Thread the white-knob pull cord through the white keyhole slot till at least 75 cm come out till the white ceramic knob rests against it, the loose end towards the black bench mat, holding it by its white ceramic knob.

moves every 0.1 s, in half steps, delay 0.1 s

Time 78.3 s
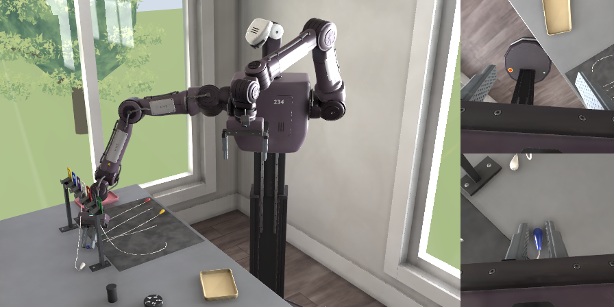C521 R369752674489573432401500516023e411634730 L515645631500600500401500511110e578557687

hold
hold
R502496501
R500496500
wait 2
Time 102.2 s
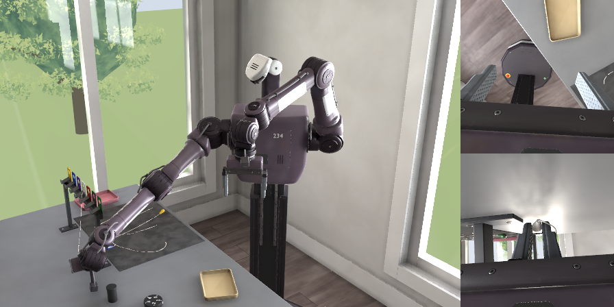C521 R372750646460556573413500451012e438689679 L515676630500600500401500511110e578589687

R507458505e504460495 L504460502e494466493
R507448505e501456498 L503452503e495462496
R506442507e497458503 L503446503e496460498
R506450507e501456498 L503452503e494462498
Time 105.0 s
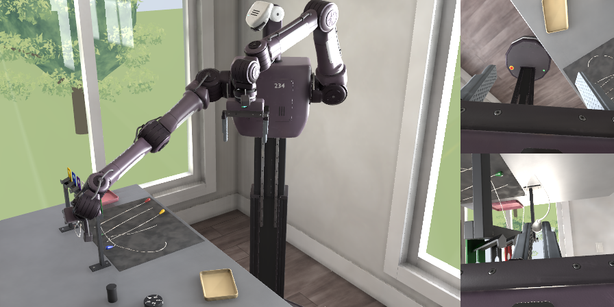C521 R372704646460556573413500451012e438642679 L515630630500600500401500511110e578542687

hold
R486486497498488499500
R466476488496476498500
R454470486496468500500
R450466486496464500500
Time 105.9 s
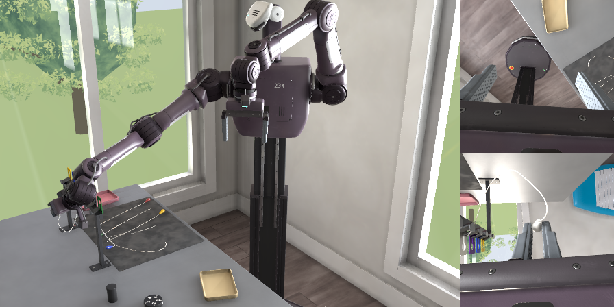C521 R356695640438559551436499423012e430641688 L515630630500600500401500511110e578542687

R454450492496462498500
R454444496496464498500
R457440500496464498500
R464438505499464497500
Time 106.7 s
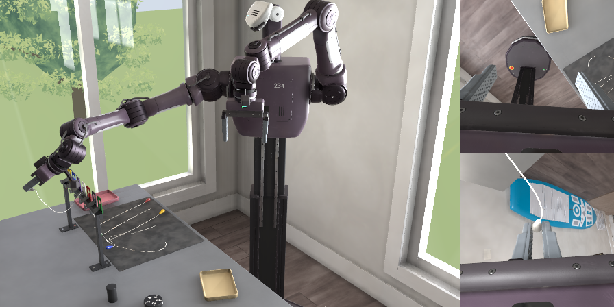C521 R336671638422562508487497401012e415629710 L515630630500600500401500511110e578542687

R498422536500464494500
R506422544502464494500
R515424547503466493500
R525428549504466491500e509372573
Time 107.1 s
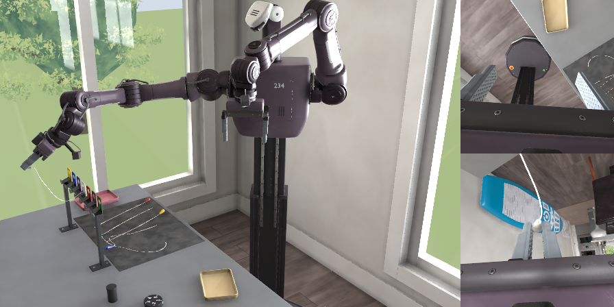C521 R335655645425565488515498401012e411614727 L515630630500600500401500511110e578542687

R536434554506466492500e525378575
R543442559506468492500
R547450560505470489500
R550456562505470487500
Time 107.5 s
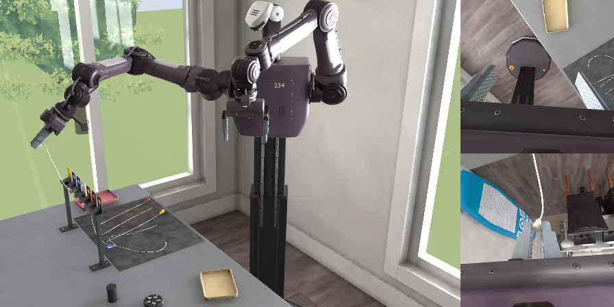C521 R342641656434570473539501408012e416587744 L515630630500600500401500511110e578542687

R554460563507470488500
R557462562506472490500
R555468555506474490500
R551472549506476490500
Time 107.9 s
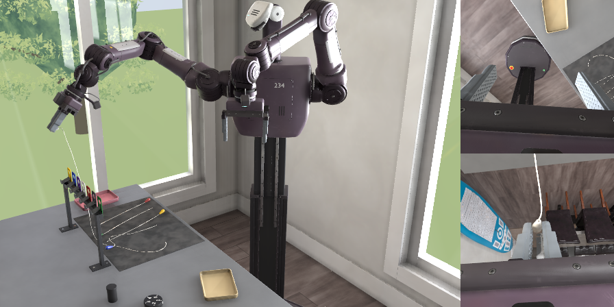C521 R354632669447577464558501419012e427577760 L515630630500600500401500511110e578542687

R542478541506480492500
R530482532502484494500
R517490518
R506496507501498498500
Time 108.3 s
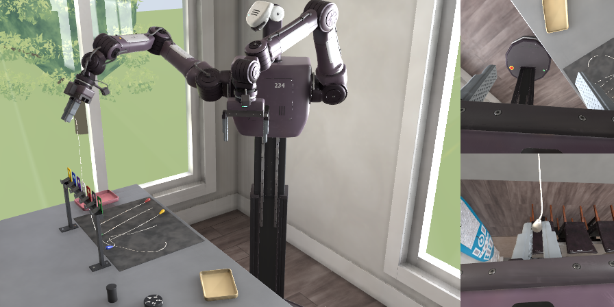C521 R363628678458581459570500429012e434575769 L515630630500600500401500511110e578542687

hold
hold
hold
hold
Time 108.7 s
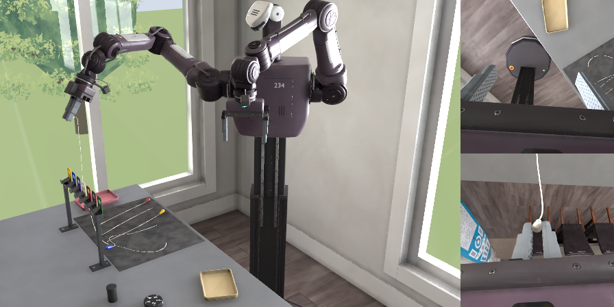C521 R363628679459582459571500429012e434575769 L515630630500600500401500511110e578542686

hold
hold
hold
hold
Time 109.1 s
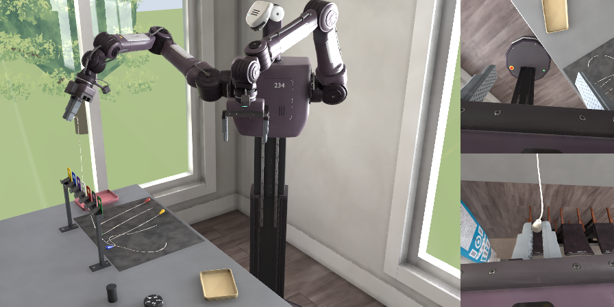C521 R363628679459582459571500429012e434575769 L515630630500600500401500511110e578542687

hold
hold
hold
hold
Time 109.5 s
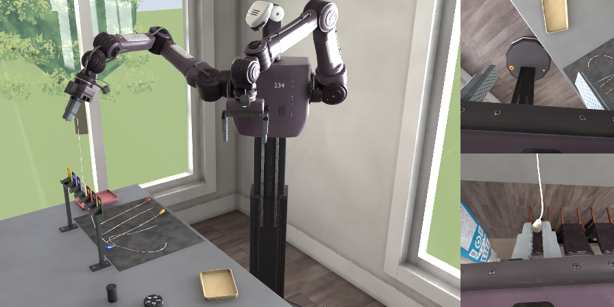C521 R363628679459582459571500429012e434575769 L515630630500600500401500511110e578542687

hold
hold
hold
hold
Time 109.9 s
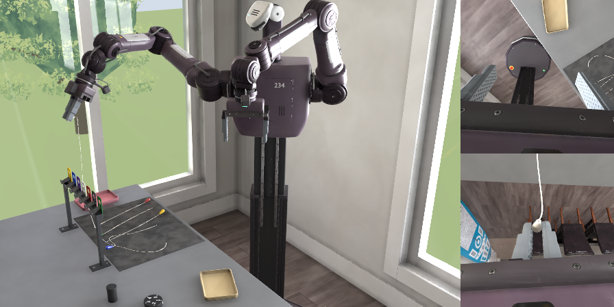C521 R363628679459582459571500429012e434575769 L515630630500600500401500511110e578542687

hold
hold
hold
hold
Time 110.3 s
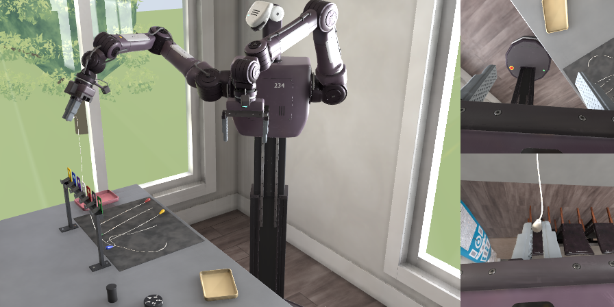C521 R363628679459582459571500429012e434575769 L515630630500600500401500511110e578542687

R505516504501500498500
R505538504503500497500
R505554504506500496500
R505562504507500492500
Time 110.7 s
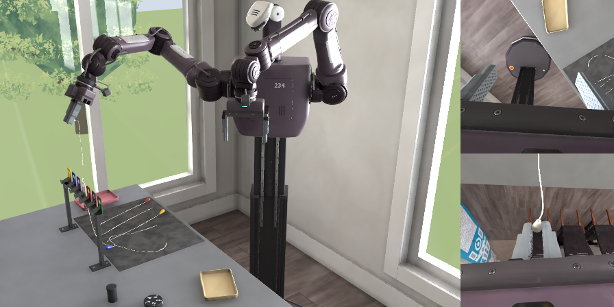C521 R363632679460583460571500429012e433576769 L515630630500600500401500511110e578542687

R506566502508500490500
R506568502508500490500
R505568504510500491500
R505566504510500491500e473520472
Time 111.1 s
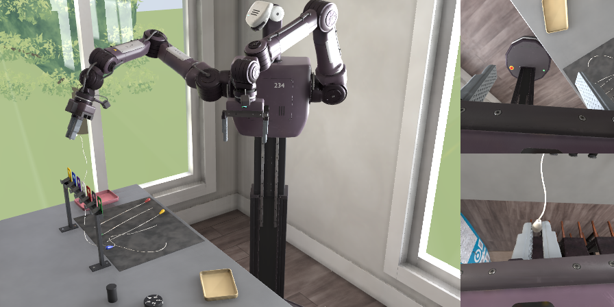C521 R364647679466588466571499429012e429578765 L515630630500600500401500511110e578542687

R505566504510500491500
R504564502510500491500
R503566503511500489500
R504566502508500490500
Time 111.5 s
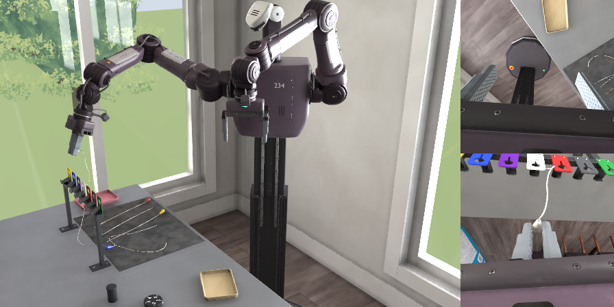C521 R364662679473592473571500429012e424581759 L515630630500600500401500511110e578542687

R504564502507500492500
R503562503507500494500
R503556503
R504550502
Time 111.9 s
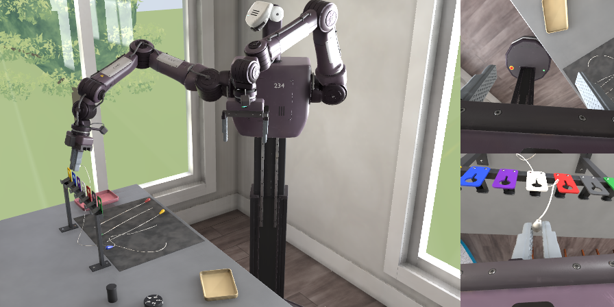C521 R364677679479596479571500429012e419585753 L515630630500600500401500511110e578542687

R503542503
R503534503
R504526502
R502520501
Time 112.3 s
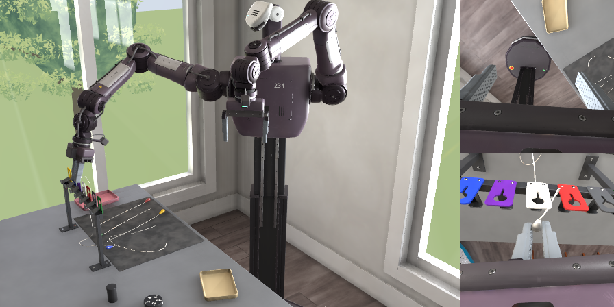C521 R364687679479596479571500429013e418588750 L515630630500600500401500511110e578542687

hold
R503500503
hold
hold
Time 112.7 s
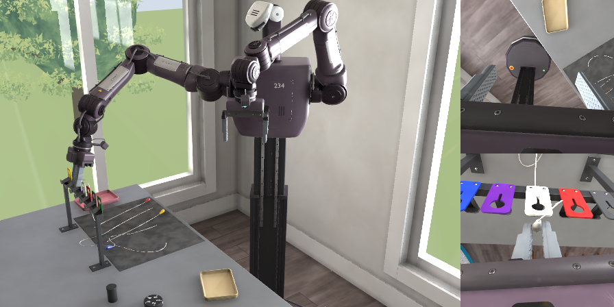C521 R364690679479596479571500429013e417589750 L515630630500600500401500511110e578542687

hold
hold
R500498500
R501500498
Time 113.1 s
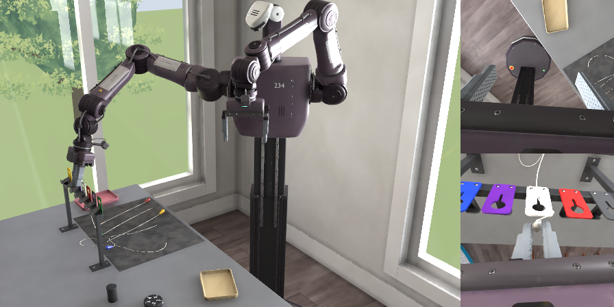C521 R364690679479596479571500429013e417589750 L515630630500600500401500511110e578542687

hold
hold
hold
hold
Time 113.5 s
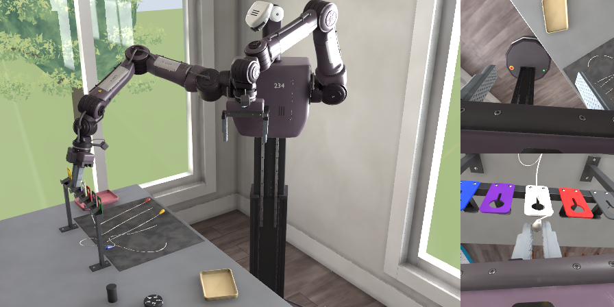C521 R364690679479596479571500429013e417590749 L515630630500600500401500511110e578542687

hold
hold
hold
hold
